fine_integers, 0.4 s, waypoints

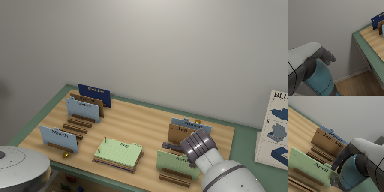R 588 -434 118, 8 -1 -100, 99 -15 8, 14, tips 21 40 153, 33 75 154, 9 75 154. L 632 493 243, 0 0 -100, -100 0 0, 119, tips 21 13 152, 30 -130 154, 6 -130 154. Base. Camera -190 -407 985, 78 16 -61, 21 -98 1
58823,-43417,11777,23308,20124,841,1412,2102,4042,15320,3332,7467,15415,924,7522,15432,63162,49285,24267,22208,-22219,-2,11900,2136,1350,15194,2994,-12958,15360,576,-13009,15448,0,0,0

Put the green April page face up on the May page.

58859,-43362,11696,23300,20124,847,480,2102,4542,15320,3332,7067,15415,924,7022,15431,63157,49300,24259,22206,-22222,-6,11900,2136,1350,15194,2994,-12958,15361,576,-13009,15448,-1,1,1
